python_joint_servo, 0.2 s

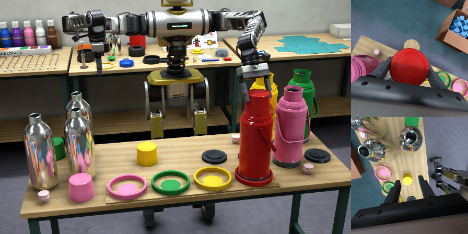R joints 109 68 -93 95 -82 104 117, 430 -381 411, 1 0 -100, -100 -1 -1, 46. L joints 102 18 -111 49 -91 63 -135, 698 202 355, 49 11 -87, 20 -98 -1, 85. Torso joints 469. Base. Camera 2176 -327 973, -90 13 -41, 15 99 -1
right.servo_j([1.910, 1.186, -1.623, 1.650, -1.427, 1.818, 2.035])
right.gripper.move(0.046)
left.servo_j([1.777, 0.314, -1.935, 0.849, -1.593, 1.098, -2.353])
left.gripper.move(0.085)
torso.move(0.469)
base.move(0.000, 0.000, 0.000)

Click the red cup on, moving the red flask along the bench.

left.servo_j([1.778, 0.316, -1.936, 0.856, -1.595, 1.098, -2.347])
left.gripper.move(0.075)
